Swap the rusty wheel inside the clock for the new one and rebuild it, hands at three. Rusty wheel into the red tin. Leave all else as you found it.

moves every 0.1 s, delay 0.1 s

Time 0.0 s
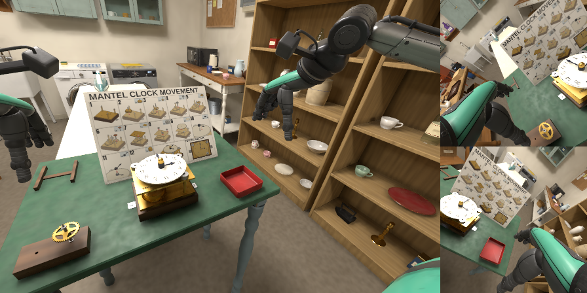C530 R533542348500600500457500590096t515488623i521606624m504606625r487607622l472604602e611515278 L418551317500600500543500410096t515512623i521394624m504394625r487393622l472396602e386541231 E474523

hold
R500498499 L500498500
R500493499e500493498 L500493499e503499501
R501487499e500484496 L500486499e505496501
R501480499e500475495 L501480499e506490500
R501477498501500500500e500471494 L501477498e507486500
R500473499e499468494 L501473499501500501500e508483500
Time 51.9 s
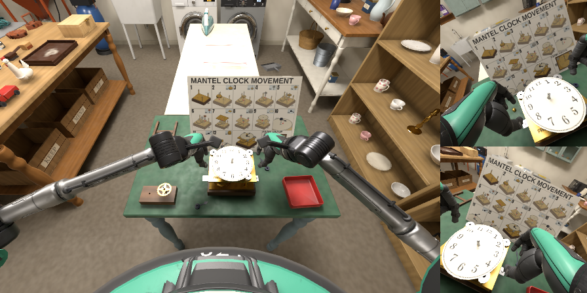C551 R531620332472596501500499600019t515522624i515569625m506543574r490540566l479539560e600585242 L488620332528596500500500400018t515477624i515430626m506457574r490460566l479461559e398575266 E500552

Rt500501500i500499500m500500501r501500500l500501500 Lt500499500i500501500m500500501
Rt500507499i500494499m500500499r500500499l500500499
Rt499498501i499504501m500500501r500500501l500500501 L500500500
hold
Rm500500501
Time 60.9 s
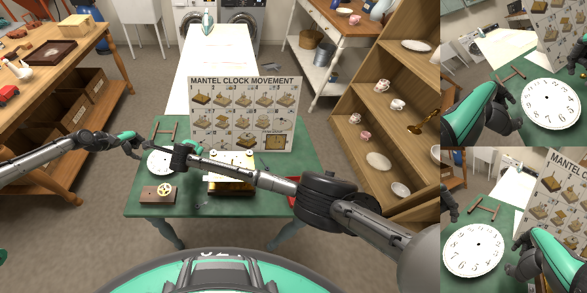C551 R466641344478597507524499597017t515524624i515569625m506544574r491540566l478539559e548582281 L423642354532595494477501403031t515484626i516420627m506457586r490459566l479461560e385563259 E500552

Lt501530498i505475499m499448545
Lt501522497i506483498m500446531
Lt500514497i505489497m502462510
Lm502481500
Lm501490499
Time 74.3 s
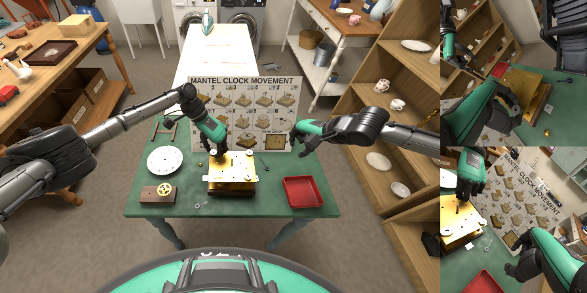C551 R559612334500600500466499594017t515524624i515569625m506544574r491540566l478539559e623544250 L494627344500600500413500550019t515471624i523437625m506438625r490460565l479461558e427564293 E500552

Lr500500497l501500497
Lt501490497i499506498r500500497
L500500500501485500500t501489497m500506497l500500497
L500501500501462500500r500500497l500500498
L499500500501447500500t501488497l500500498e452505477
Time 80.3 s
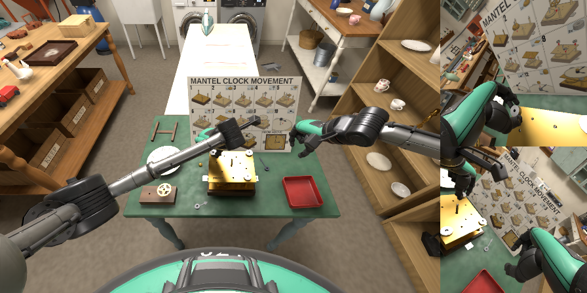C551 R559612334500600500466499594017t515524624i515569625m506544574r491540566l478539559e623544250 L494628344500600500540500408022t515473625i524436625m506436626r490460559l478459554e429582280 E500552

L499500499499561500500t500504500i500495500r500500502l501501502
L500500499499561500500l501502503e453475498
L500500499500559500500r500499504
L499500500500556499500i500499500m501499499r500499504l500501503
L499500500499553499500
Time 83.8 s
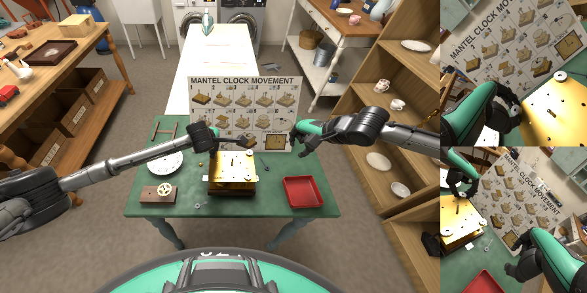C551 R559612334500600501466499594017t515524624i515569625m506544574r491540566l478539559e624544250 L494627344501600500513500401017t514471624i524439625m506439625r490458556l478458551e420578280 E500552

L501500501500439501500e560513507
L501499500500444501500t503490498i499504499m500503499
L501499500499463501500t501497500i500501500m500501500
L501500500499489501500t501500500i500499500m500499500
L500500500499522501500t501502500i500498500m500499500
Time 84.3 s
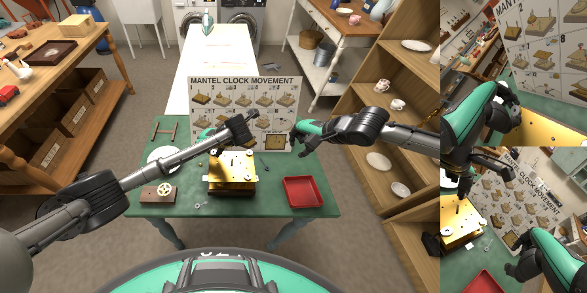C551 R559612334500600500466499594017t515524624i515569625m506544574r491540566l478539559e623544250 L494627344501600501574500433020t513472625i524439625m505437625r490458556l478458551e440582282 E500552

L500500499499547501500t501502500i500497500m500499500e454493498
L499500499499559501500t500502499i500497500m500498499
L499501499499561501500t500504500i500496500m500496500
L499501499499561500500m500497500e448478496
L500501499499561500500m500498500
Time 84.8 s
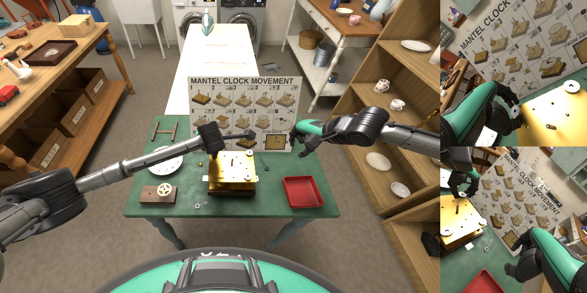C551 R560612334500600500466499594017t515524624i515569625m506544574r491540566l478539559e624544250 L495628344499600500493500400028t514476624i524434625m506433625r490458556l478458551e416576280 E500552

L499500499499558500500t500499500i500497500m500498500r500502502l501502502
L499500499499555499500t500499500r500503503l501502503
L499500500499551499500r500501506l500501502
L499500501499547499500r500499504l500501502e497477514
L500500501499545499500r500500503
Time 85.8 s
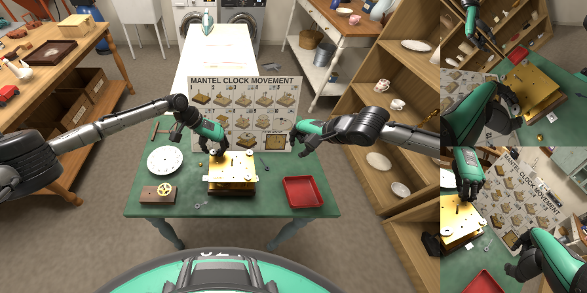C551 R560611334500600501466499594017t515524624i515569625m506544574r491540566l478539559e624544250 L494627344500600500404500527023t515472624i524434625m506434625r490460565l478461558e419562292 E500552

L501499499499528500500t500495500i500504500m500505500
Lt501500500i500504500
L500500499500501500500i500505500m500505500
L500500500500490500500t500494499i499501500m500501500e490498497
L499500500500467501500t501487497i499502499m500502499r500500498l501500499
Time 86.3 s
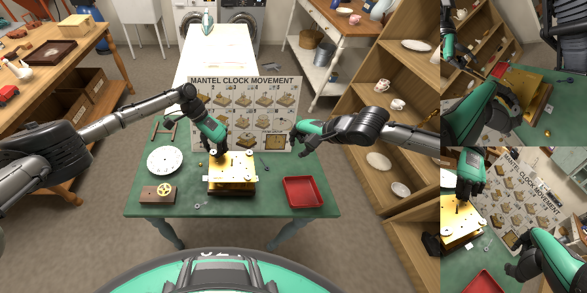C551 R559612334500600500466499594017t515524624i515569625m506544574r491540566l478539559e623544250 L494627344500600500409500541020t514472625i524437626m507438626r490460566l478461559e425561294 E500552

L499500500500450501500t501482495i499504498m499504497r500500497l501500497
L499500499500448499500i499506498m499506497
L500500499501451499500t503484495i499508498m500507497r500500497
L501500499501454499500t504485496r500500497l500500498
L502500499501455499500l501500498
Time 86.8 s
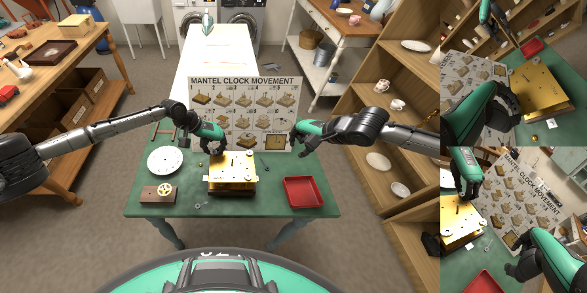C551 R559612334500600500466499594017t515524624i515569625m506544574r491540566l478539559e624544250 L494628344500600500409500458017t513469624i524437625m507438625r491460561l479460556e407561286 E500552

L502500499500456500500r500500497l501499498
L502500499500454500500t505484496l500499498
L502500499501451500500m499506498r499500497l500500498
L502500500501447500500t506484495l500500498
L502500500501442500500
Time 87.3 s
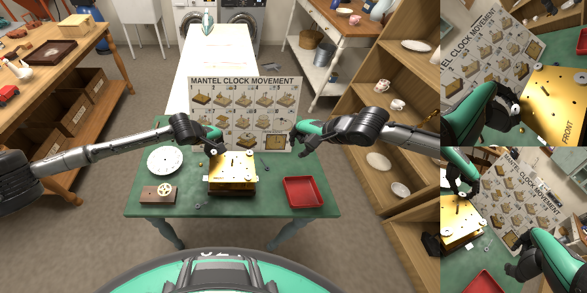C551 R560612334500600500466499594017t515524624i515569625m506544574r491540566l478539559e624544250 L494628344500600499462499408016t513469625i524437625m506439625r490460558l479460553e409569282 E500552

L502499501501439500500r500499499l500499499
L502499501501438501500e551523505
L502499501501439501500
L502499501501439501500t505484496m500505498r500499499l500499499
L502499501501453501500t503492498i499503499m500502499
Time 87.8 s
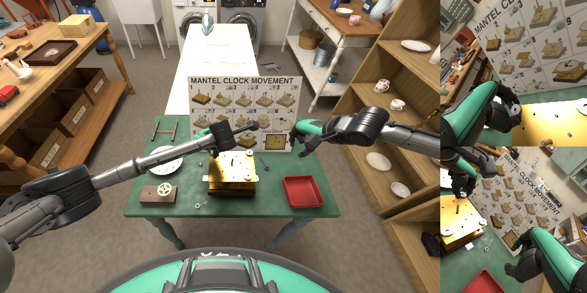C551 R559612334500600501466499594017t515524624i515569625m506544574r491540566l478539559e624544250 L494628344501600499561499421017t513470624i524438625m506439625r490459557l478459552e433580283 E500552

L502499501500474501500t501500500i500499500m500499500r500501500l500501500
L501499502500506501500t500501500i500499500r500501501l500501501e496496503
L501500502500535501500t501502500i500498500m500499500
L500500501500554500500t501502500i500498500m500499500
L499500500500560500500t501503500i500496500m500498500e442485496
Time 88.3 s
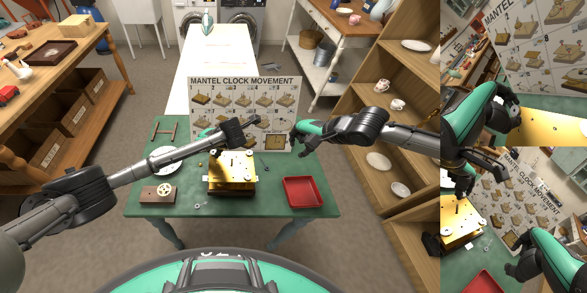C551 R559612334500600500466499594017t515524624i515569625m506544574r491540566l478539559e623544250 L494628344500600500545499410022t513473625i524435625m506436625r490460557l478459552e428579283 E500552

L499500499500561500500t501504500i500496500m500494500r500500503l500500502
L499500499500561500500t501504500r500501504l500500503
L499500499499559500500i500498500l501501503e462474498
L499500500500555499500r500500505l500500502
L499500500500551499500l501502503e482468509
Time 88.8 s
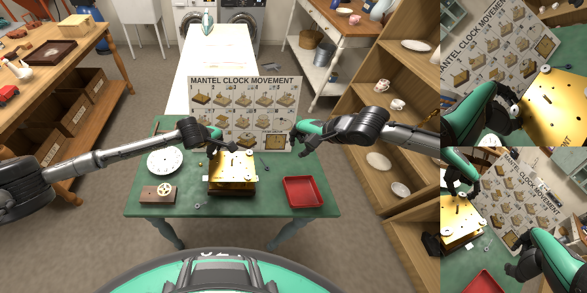C551 R559611334500600501466499594017t515524624i515569625m506544574r491540566l478539559e624544250 L494628344499600500446499416032t515477625i524430626m506430625r490461562l478460555e407567282 E500552

R500500500 L500500500499547499500m501500500
L500500499499544499500t500499500i500505499r500500502l501501503
L501500497499543499500i501507499
L502500494499544499500i501509499
L503500492498546500500t500499500i503507499m500501500l500500501
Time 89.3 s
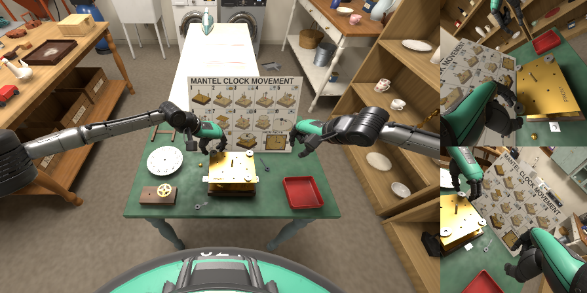C551 R559612334500600500466500594017t515524624i515569625m506544574r491540566l478539559e624544248 L493628345499600502403500475035t515476625i520424626m507430625r490460566l479461559e408559287 E500552

L503500489497551500500t500495500m500505500
L503500486497558500500i505507499m500505500
L503500482497549500500t500495500i506505499m500506500
L501500478496529500500t500495500m501506500
Li502503501m500505500
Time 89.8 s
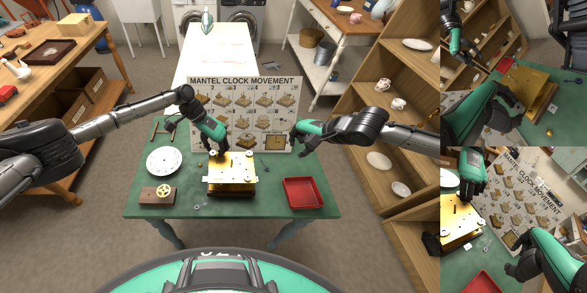C551 R559612335500600501466499594017t515524624i515569625m506544574r491540566l478539559e623544250 L494627344501600501412500547024t514472625i523429625m506437626r490460566l479461559e424560295 E500552

Lt500500499m500506500
L500501502499501501500t501499499i500505500m500501499
Li500507499
L500500500i500507500
Li500505500
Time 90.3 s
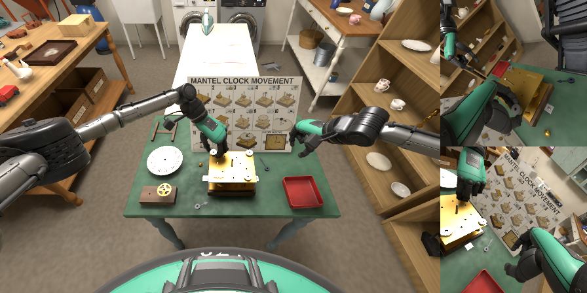C551 R559612334500600500466500594017t515524624i515569625m506544574r491540566l478539559e623544249 L494628343500600500413500548020t515472624i524436626m506438625r490460566l479461559e425560294 E500552

Lt501496499i500501499m500502499
Lt501490497i499502498m500504498r500499498l500499498
Lt502486497i499503498m500506498r500500497l501500497
L500500500500486500500t502487497i499505499l501500497
L500500500500463500500t502491498i499504499r500500497l501499497e464501487
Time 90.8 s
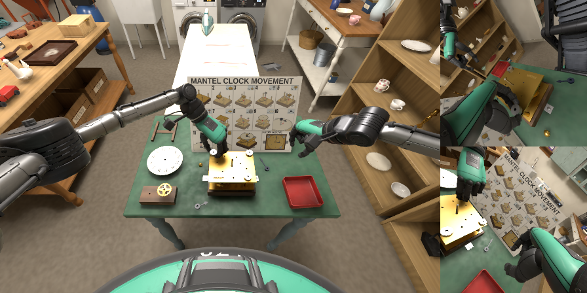C551 R559612334500600500466500594017t515524624i515569625m506544574r491540566l478539559e623544249 L494628344500600500410500543018t515470624i524437625m507439625r490460563l479461557e424560294 E500552

L500500500500449500500r500500497l501500498
L499500499501450499500t501489497i499505499r500500497l500500498
L500500499501454499500t501487496i499505498m499507497r500500497l500500498
L500500500500456499500l500500498
L501500500500457500500r500499497l500499498e487503490
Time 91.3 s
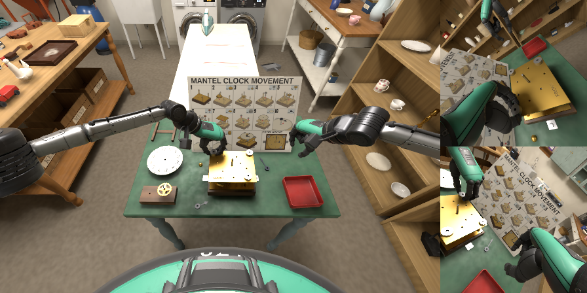C551 R559612334500600500466499594017t515524624i515569625m506544574r491540566l478539559e624544250 L494628344500600499407500463017t515470624i523437625m506439625r491460559l479460553e407559287 E500552

L501500499500458500500l500499498
L501500499501455500500
L501500500501452500500m500506498r499499499l500499499
L501499500501447500500
L501499500501443500500
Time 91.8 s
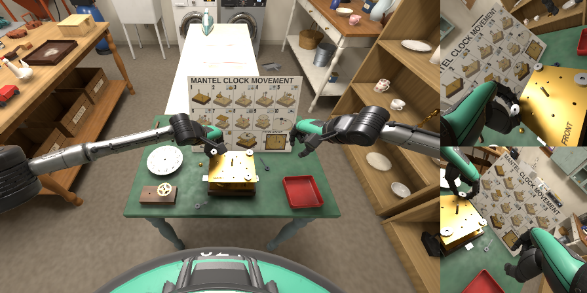C551 R560611334500600500466499594017t515524624i515569625m506544574r491540566l478539559e624544250 L494627344501600499472499404017t514470624i523437624m506438625r490459557l478459551e409567283 E500552

L501499501501440501500i500505499r500498499e542524505
L501499501500439501500
L501499501500439501500
L501499501500439501500e561513506
L501499500500454501500
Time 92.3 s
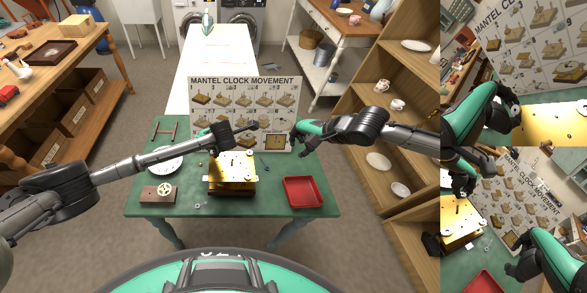C551 R559611334500600501466499594017t515524624i515569625m506544574r491540566l478539559e624544250 L494627344501600500562499421017t513471624i524438625m506439625r490457556l478459551e432578285 E500552

L501499500500476502500
hold
hold
hold
L501497501
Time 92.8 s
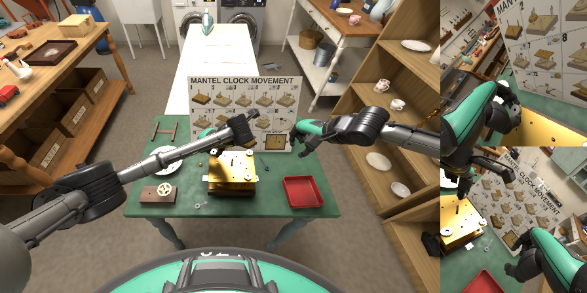C551 R559611334500600500466499594017t515524624i515569625m506544574r491540566l478539559e624544250 L494627344500600500577500436017t513471624i524438625m506438625r490457556l478459551e439578285 E500552

L501495501
L501493501
L501491501t504487497i499504499m500508497
hold
Lt504486497m500509496
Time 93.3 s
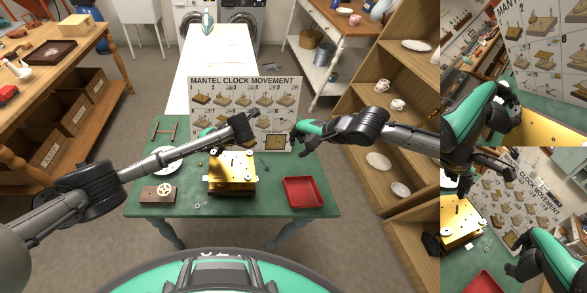C551 R559612334500600500466499594017t515524624i515569625m506544574r491540566l478539559e624544249 L494626343500600500577500436018t514470624i524438625m506438626r490457556l478459551e439578285 E500552

hold
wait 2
Lt501493498i499502499m500505498
Lt500500499i500499500m500501500
Lt500501500m500499500
Lt500501500i500498500m500498500
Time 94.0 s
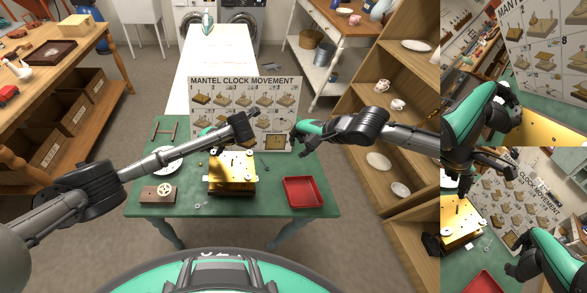C551 R559612334500600500466499594017t515524624i515569625m506544574r491540566l478539559e624544250 L494625344500600500577500436019t514471624i524437625m507437626r490457556l478459551e439578286 E500552

L500499499t500502500i500497500m500497499
Lt500503500i500497500m500497500
Lt500505500i500494500m500493499r500501502l500500502
Lt501504500r500502506l500501503
Lr500501505l501503504
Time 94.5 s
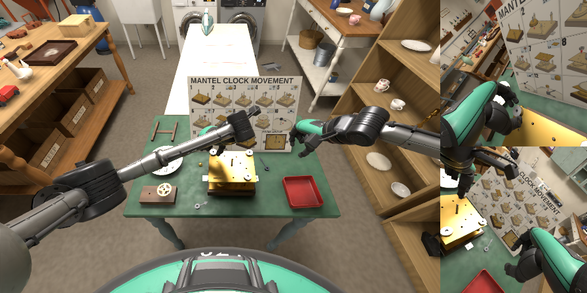C551 R559612334500600500466499594017t515524624i515569625m506544574r491540566l478539559e623544250 L494625344500600500577500436030t514476624i524431625m507430625r490458558l478459553e439578285 E500552

Lm500499500r500501503l501502505
L500502500r500500502l500500503
L500507501r500500502l500500503
L500508500r500500502
L500505500r500500502l500500502
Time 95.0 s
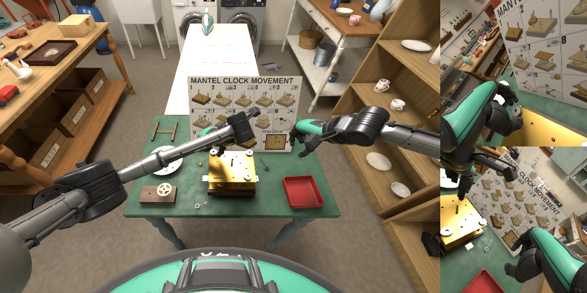C551 R559612334500600500466499594017t515524624i515569625m506544574r491540566l478539559e623544250 L494627344500600500577500436032t515477624i524430625m507429625r490459563l479461558e439578285 E500552

Lr500500502
hold
Lr500501501
Lt500498500i500501500m500503500r500501501
Lt500496500i500503500m500505500
Lt500496500
Lt500496500i500503500m500505500
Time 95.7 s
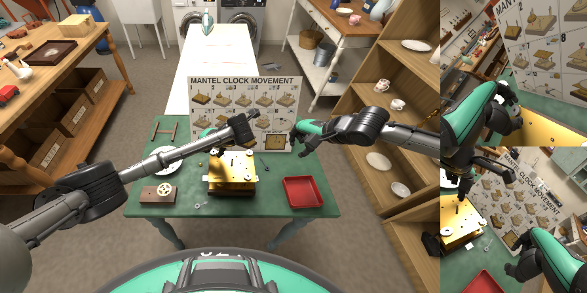C551 R559612334500600500466499594017t515524624i515569625m506544574r491540566l478539559e623544250 L494627344500600500577500436027t515474624i524432625m507433625r490460566l478461559e439578285 E500552

Lt500496500i500503500m500505500
Li500503500m500505500
Lt500501500i500503500m499500500
Li500503501
Li500503501m500499500
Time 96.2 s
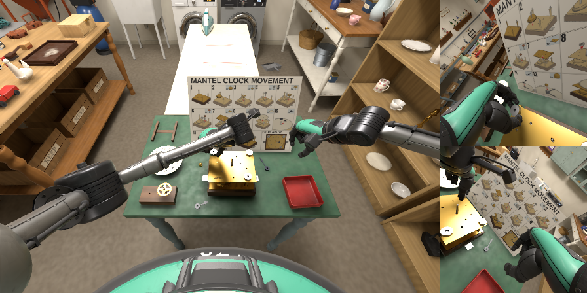C551 R559612334500600500466499594017t515524624i515569625m506544574r491540566l478539559e624544250 L494627344500600500577500436022t515473624i524436625m506436626r490460566l478461559e439578285 E500552

Li500504500
Li500506500
Lt500499500i500503500m500501500
Lt500493499i499504499m500504499
Lt501490498i499505498m500505498r500500497l501500497
hold
Lt501490498i499506498m500505498r500500497
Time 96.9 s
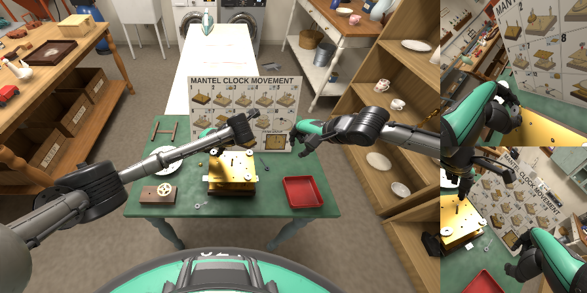C551 R559612334500600500466499594017t515524624i515569625m506544574r491540566l478539559e624544250 L494627344500600500577500436018t515472624i524440626m506437625r490460564l479461558e439578285 E500552

Lt501488497r500500497l501499498
Lt501487496i499507497m499506497r500500497l501499498
Ll500500498
Lr500500497l500500498
L500498500l500500498
L500496500
L500493500t501488497m500505498r500499498l500499498
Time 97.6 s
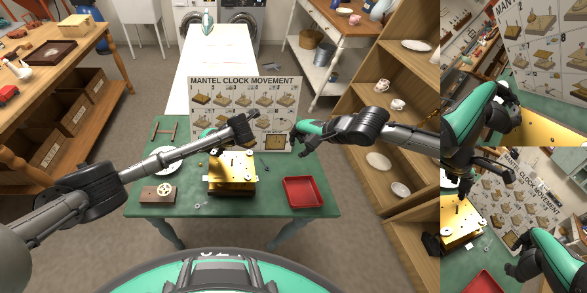C551 R559612334500600500466499594017t515524624i515569625m506544574r491540566l478539559e623544250 L494627344500600500577500436017t515471624i524440625m506438625r491460559l479460553e439578285 E500552

L500491500t501487497m500506498
L500491500t501485495i498508497m500507497
Lt502483495i498509497m500508497r499499499l500499499
Lt502482494
Lt502487496m500508497r499498499
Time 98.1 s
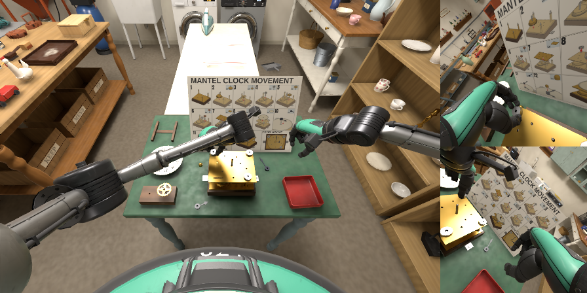C551 R559612334500600500466499594017t515524624i515569625m506544574r491540566l478539559e623544250 L494625344500600500577500436008t515465622i523444624m506439625r490459557l478458551e439578285 E500552

hold
Lt501493498i499503499m500506498
hold
Lm500505498
Lt501497499i500499500m500502498r500501502l500501501
Lt500506501i500491501m500496500r500501503l501501503
Lt500511502i501486502m500491501r500502508l501503506
Lt500513502i501486501m500491501r500501505l501502507
Lt499513502i500493501
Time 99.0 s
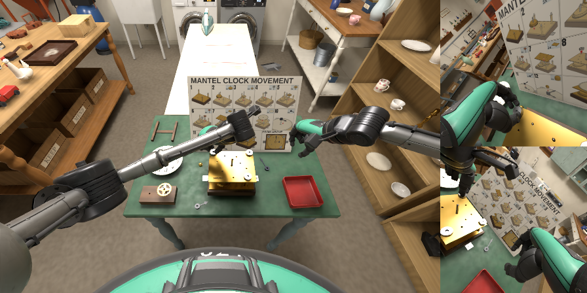C551 R559612334500600500466499594017t515524624i515569625m506544574r491540566l478539559e624544250 L494625344500600500577500436021t515470624i524434625m506433625r490459561l479460555e439578285 E500552

Lt500505500i500498500r500500502
Lt500501500r500500502
L500500500r500500502l500500501
L500504500t500499500r500500502
L500508500
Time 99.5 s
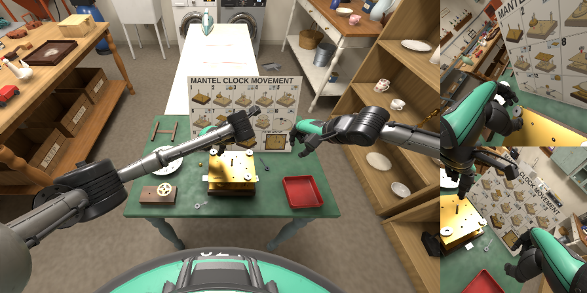C551 R559612334500600500466499594017t515524624i515569625m506544574r491540566l478539559e623544250 L494626344500600500577500436033t515477624i524430626m506429625r490460565l479461560e439578285 E500552

L500507499
hold
L500500500
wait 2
L500500500500499499500t500497500i500502500m500502500
L500500500500502499500t500492499i499504499m500504499r500500498l500500498
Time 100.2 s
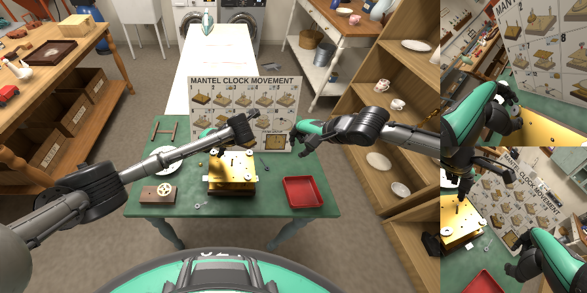C551 R559612334500600500466499594017t515524624i515569625m506544574r491540566l478539559e623544250 L494627344500600500577499436030t515476624i524431626m506430625r490460566l478461560e439579285 E500552

L500500500500522500500t500499500i500501500m500501500r500500501l501500500e477496500
L499500500500545500500i500499500r500500501
L498500500500558500500r500500501l500500501
L498499499500560500500e444482495
L499500499500561500500
